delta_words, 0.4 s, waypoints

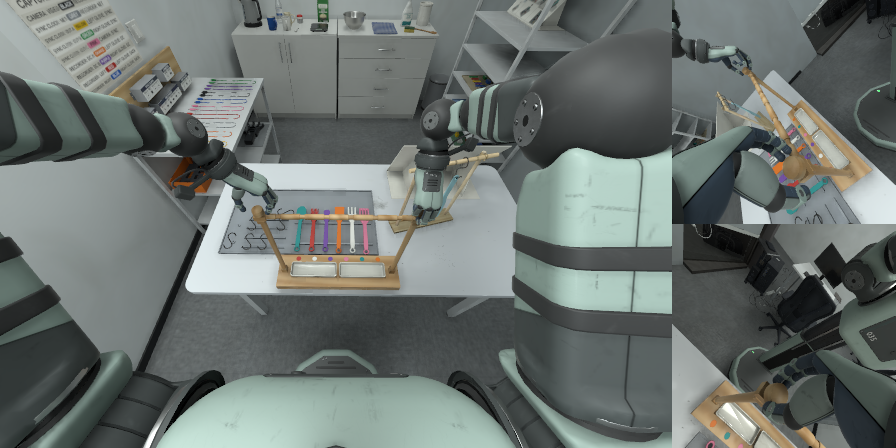R 204 420 328, 1 99 17, -5 17 -98, 22, tips 12 21 104, 20 56 106, 5 57 106, -9 34 54. L -190 416 334, -17 98 -2, -98 -17 -12, 42, tips 12 -12 104, 20 -67 105, 5 -67 105, -8 -34 55. Base. Head 0 55. Camera 806, 0 82 57, 100 0 0

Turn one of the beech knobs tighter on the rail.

R right 1 up 1 cw 50 close 14t501509498i500497499m500494498r500500498 L right 3 away 1 ccw 50 open 1t500500500i500500500m500500500r500500500 B500500500
